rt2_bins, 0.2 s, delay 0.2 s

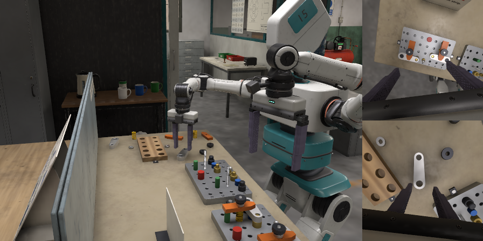R 450 -270 917, 0 1 -100, -61 79 1, 56. L 499 360 1127, 0 0 -100, 17 -99 0, 128. Base. Camera 1066 963 1476, -42 -86 -30, -90 44 0

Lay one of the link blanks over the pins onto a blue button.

0 128 127 127 128 128 129 143 128 128 128 128 128 128 0 128 128 128
